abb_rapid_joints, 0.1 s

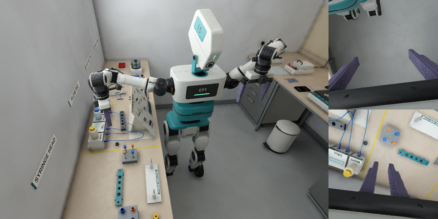R joints 55 110 -29 98 107 -115 78, 252 -561 318, 0 1 -100, 98 18 0, 26. L joints -12 138 52 108 -35 98 -129, 307 213 409, 0 0 -100, 0 100 0, 128. Torso joints 402. Base. Camera 1001 -426 985, -76 17 -63, 20 98 2
T_ROB_R: MoveAbsJ [55.3,109.6,-29.2,98.4,106.8,-114.9,78.4], vmax, fine, tool0;
T_ROB_R: g_MoveTo 26.0;
T_ROB_L: MoveAbsJ [-12.0,138.3,52.3,108.4,-34.6,97.9,-128.9], vmax, fine, tool0;
T_ROB_L: g_MoveTo 128.0;
Set_torso [401.9];
Set_base [0.0,0.0,0.0];

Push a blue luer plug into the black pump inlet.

T_ROB_R: MoveAbsJ [55.2,109.5,-29.0,98.4,106.7,-115.0,78.5], vmax, fine, tool0;
T_ROB_L: MoveAbsJ [-12.1,138.3,52.3,108.4,-34.6,97.9,-128.9], vmax, fine, tool0;
Set_base [-63.7,1.7,-2.2];
